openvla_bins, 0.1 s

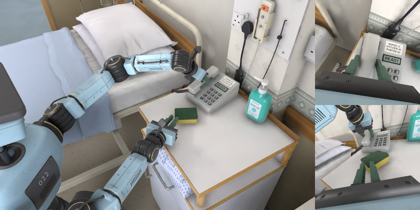R 65 58 1053, 50 -49 72, 87 30 -39, 14. L 212 -122 1176, 58 24 78, 61 51 -61, 48. Camera 812, -6 -72 -69

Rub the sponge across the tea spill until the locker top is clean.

124 129 121 127 126 128 86 127 128 127 128 128 128 164
